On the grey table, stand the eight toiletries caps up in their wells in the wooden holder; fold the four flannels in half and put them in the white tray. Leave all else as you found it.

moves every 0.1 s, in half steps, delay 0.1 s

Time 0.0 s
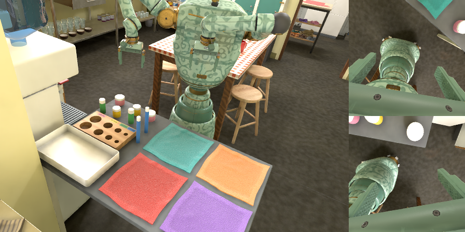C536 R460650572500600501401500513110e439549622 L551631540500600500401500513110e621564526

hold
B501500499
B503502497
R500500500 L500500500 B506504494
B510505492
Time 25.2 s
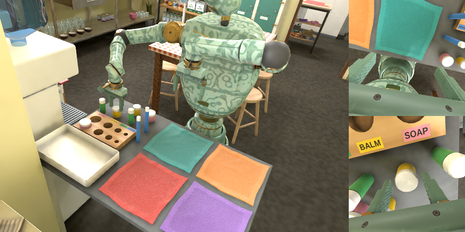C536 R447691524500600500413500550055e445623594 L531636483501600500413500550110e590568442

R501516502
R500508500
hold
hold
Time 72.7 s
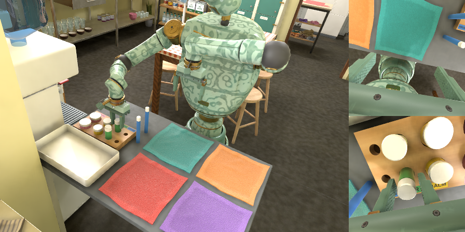C536 R456687485500600500414500550041e451642556 L531636483501600500413500550110e590568442

R501476502
R501462502
R502450499
R500436500
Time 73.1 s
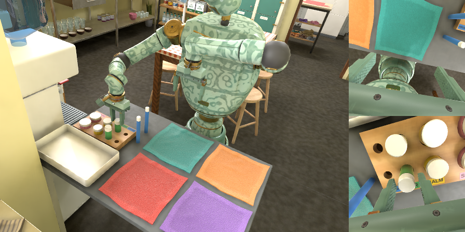C536 R456683485500600500414500550041e449640556 L531636483501600500413500550110e590568442

R502426499e481460488
R508424497502498499500
R519428493
R541452485
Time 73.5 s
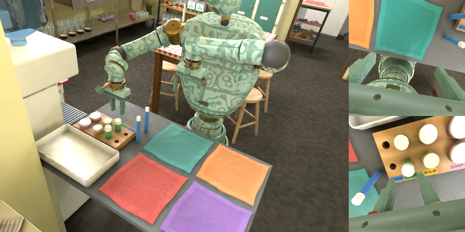C536 R457666484500600500413500550041e445631553 L531636483501600500413500550110e590568442

R559474476
R571490472
R571496472e516504451
R563498475
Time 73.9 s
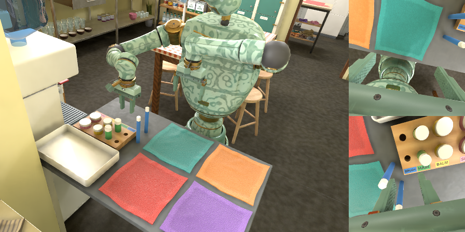C536 R469661479500600501413499550041e444625545 L531636483501600500413500550110e590568442

R552498479
R537500484
R526500490
R516500496
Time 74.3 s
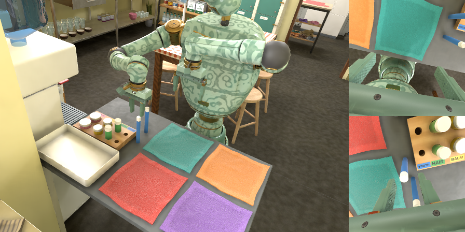C536 R479661475500600501413499550041e448625537 L531636483501600500413500550110e590568442

hold
hold
hold
R500506500
R500514500500500500495
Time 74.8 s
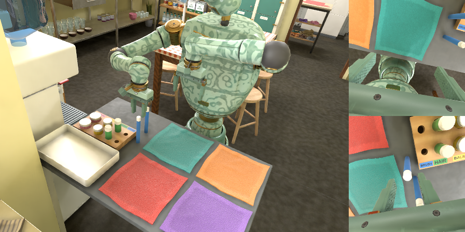C536 R481661475500600500413500550041e448625536 L531636483501600500413500550110e590568442

R500522500
R498530501498500501497e510532509
R498538501e515538512
R501544502e515538512
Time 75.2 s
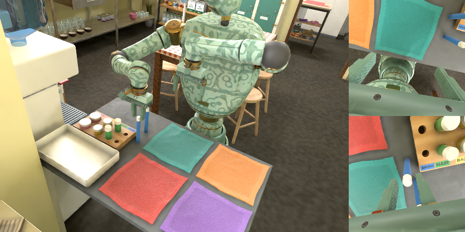C536 R480667475500600500413500550033e449630537 L531636483501600500413500550110e590568442

R501540502e514532510
R500534500
R500526500
R501518502500500500497
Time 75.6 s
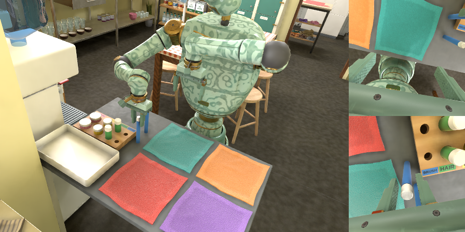C536 R480675474500600500413500550033e452637539 L531636482501600500413500550110e590568442

R501508502500500500497
hold
hold
R500498500500500500496
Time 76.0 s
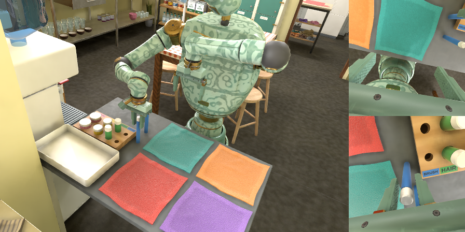C536 R480677475500600500413500550030e453638540 L531636483501600500413500550110e590568442

hold
R500500500500500500496
hold
R503498501500500500496
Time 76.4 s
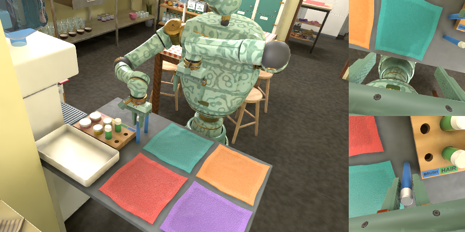C536 R480677474500600500413500550022e453638540 L531636483501600500413500550110e590568442

hold
R501498502500500500496
hold
R500500500500500500496
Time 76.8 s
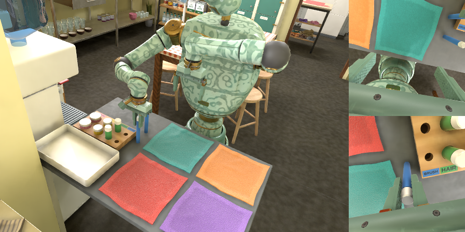C536 R480677475500600500413500550017e453638540 L531636483501600500413500550110e590568442

hold
hold
R500488500
R500476500
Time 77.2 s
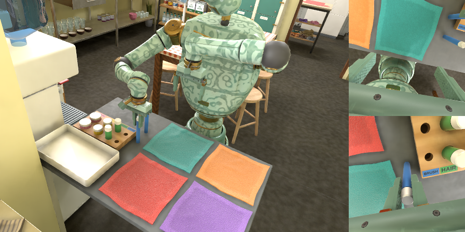C536 R480677474500600500413500550017e453638539 L531636483501600500413500550110e590568442

R501464502
R498454501
R488444496497502499500
R475446490e486466492
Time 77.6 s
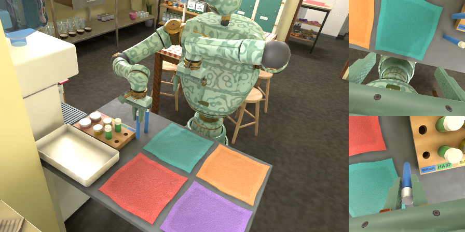C536 R480668474500600500413500550017e451633538 L531636483501600500413500550110e590568442

R457464482500500500500e493480492
R440486475e500494494
R432496472e504500494
R433500475e505504492
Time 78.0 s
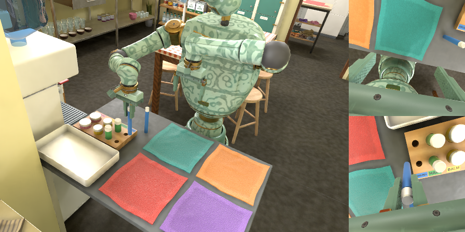C536 R471662471501600500413501550017e449628537 L531636483501600500413500550110e590568442

R444508480
R458516484
R474520488
R490520495
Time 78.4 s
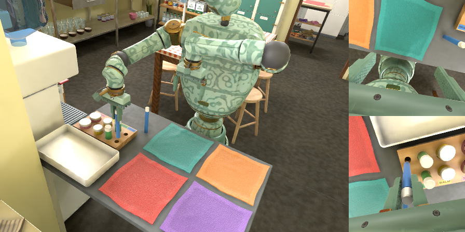C536 R459664466500600500413501550017e450629535 L531636482501600500413500550110e590568442

R498512501
R498504501500500500500
hold
hold
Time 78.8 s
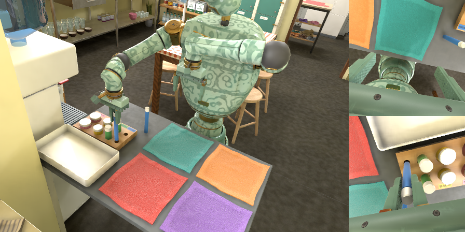C536 R457667465500600499413501550017e451631535 L531636483501600500413500550110e590568442

hold
R503504501
R503508501
R500510500
R500510500
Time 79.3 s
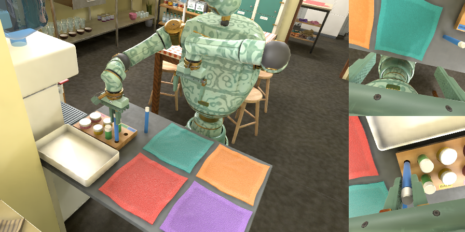C536 R457667465500600499413501550017e452632535 L531636483501600500413500550110e590568442

R500508500
R500504500
R500504500
R503504501
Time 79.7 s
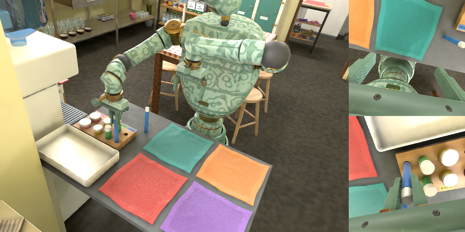C536 R457670465500600499413501550017e452633535 L531636483501600500413500550110e590568442

R503504501
R500506500
R500508500
R501508502
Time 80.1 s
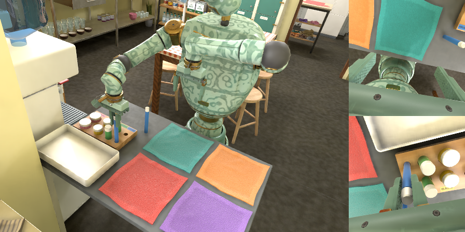C536 R457671465500600499413501550017e453634535 L531636483501600500413500550110e590568442

R501510502
R500510500
R502510499
R501510502e509512501
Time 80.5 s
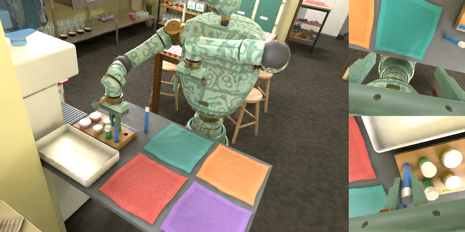C536 R457673465500600499413501550017e453635535 L531636483501600500413500550110e590568442

R501506502
R501504502
hold
hold
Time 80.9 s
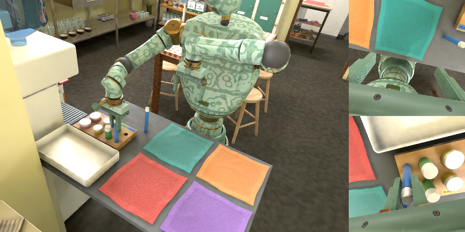C536 R457675465500600499413501550017e454637535 L531636483501600500413500550110e590568442

R500500500
hold
hold
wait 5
R500498500500500500515
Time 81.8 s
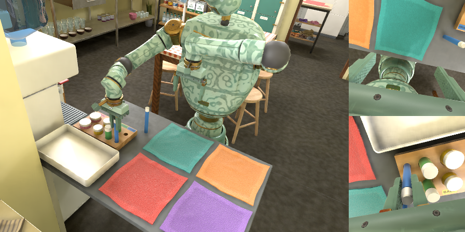C536 R457675465500600499413501550017e454637535 L531636483501600500413500550110e590568442

hold
hold
hold
hold
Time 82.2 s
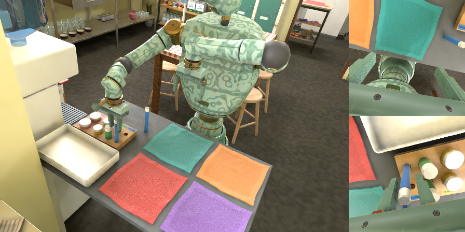C536 R457675465500600500413501550032e454636535 L531636483501600500413500550110e590568442

hold
R501490502
R501478502
R501464502
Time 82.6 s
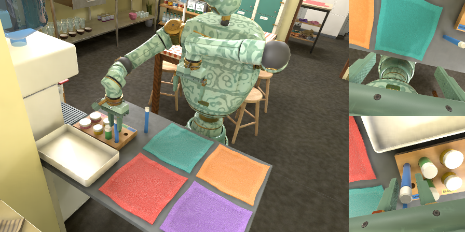C536 R457673465500600500413501550032e454636535 L531636482501600500413500550110e590568442

R503454503
R509442507
R519440517500500500503
R534458534
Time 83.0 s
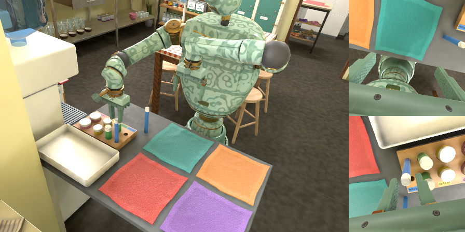C536 R459663466500600499413500550032e451630535 L531636482501600500413500550110e590568442

R550482548e481488530
R555496552e486500531
R558500553e487498528
R558502553e488496526
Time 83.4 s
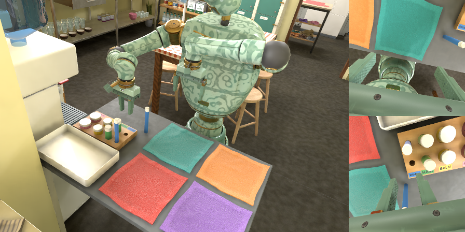C536 R467659474500600499414500550035e446626541 L531636483501600500413500550110e590568442

R558500553502500499504e491494522
R559500555
R558500553
R551504545
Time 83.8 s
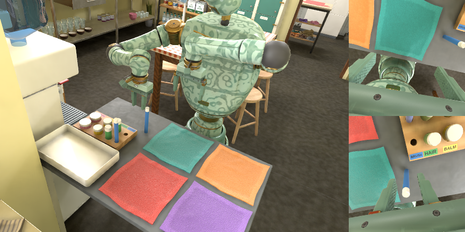C536 R479659486499600500413500550039e444624546 L531636483501600500413500550110e590568442

R541510536
R525516523
R513518512e505520507
R507512506
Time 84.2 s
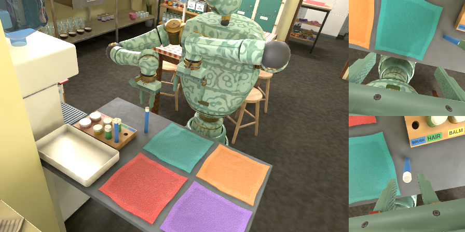C536 R488662494500600500413500550039e443624548 L531636483501600500413500550110e590568442

hold
hold
R500506500
R499512498498500501497
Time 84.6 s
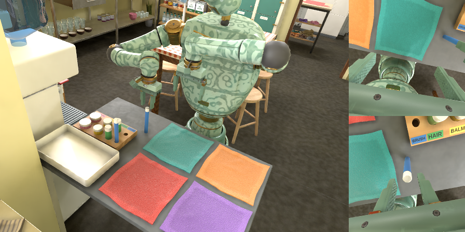C536 R488663494500600500413500550039e444626548 L531636483501600500413500550110e590568442

R499520498
R500526500500500500496
R498534501
R498538501
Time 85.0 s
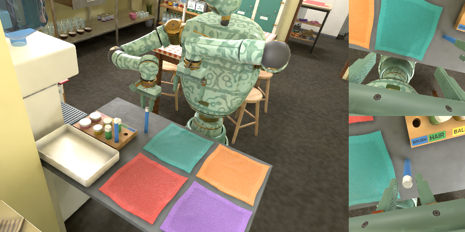C536 R488668494500600500414500550033e445630549 L531636483501600500413500550110e590568442

R500536500e515534512
R503530501
R501524502
R498516501
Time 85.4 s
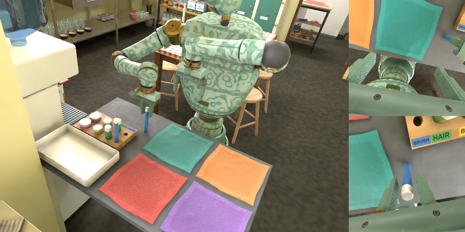C536 R488676494500600500413500550033e448636552 L531636483501600500413500550110e590568442

R500506500
hold
hold
R501500502500500500496
